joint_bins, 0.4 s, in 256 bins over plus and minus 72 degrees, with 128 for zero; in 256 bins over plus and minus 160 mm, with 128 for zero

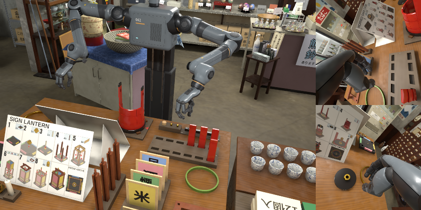R joints 36 98 -74 126 24 -46 97, 495 -372 208, 0 0 -100, 94 -34 0, 17, tips 17 30 123, 25 64 125, 6 63 125, -13 40 67. L joints 16 81 -27 108 80 -45 -22, 567 381 248, 12 17 -98, -72 70 3, 22, tips 17 -28 123, 25 -66 125, 6 -66 125, -13 -41 66. Torso joints 802. Base. Camera 1619 616 938, -81 -29 -51, -36 93 4

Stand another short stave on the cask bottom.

128 128 128 128 128 128 128 44 128 128 128 128 128 128 128 128 128 128 128 128 113 122 133 118 70 134 193 59 128 128 128 128 128 128 128 128 128 128 128 128 128 128 128 128
